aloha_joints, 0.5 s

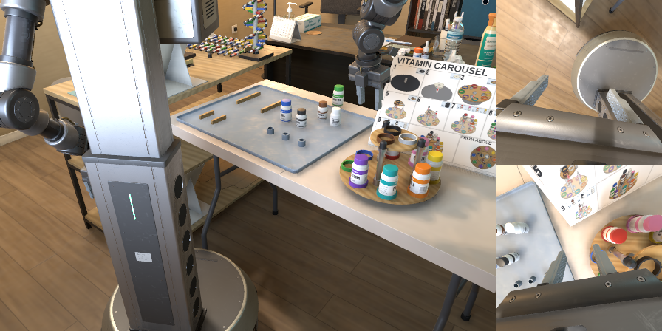R joints 73 99 -114 119 -43 -27 -39, 255 -593 897, 18 -15 -97, -65 -76 0, 50. L joints -39 4 -6 91 0 -47 1, 95 248 584, 8 -3 -100, -13 -99 1, 110. Torso joints 836. Base. Camera -934 -457 1373, 84 17 -51, 18 -98 -3
[-0.678, 0.077, -0.110, 1.582, -0.007, -0.816, 0.013, 1.00, 1.282, 1.730, -1.992, 2.080, -0.759, -0.464, -0.676, 0.45, 0.836, 0.000, 0.000, 0.000]

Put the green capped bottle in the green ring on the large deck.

[-0.678, 0.077, -0.110, 1.582, -0.009, -0.815, 0.014, 1.00, 1.293, 1.359, -1.896, 1.839, -0.902, -0.451, -0.390, 0.45, 0.836, 0.000, 0.000, 0.000]
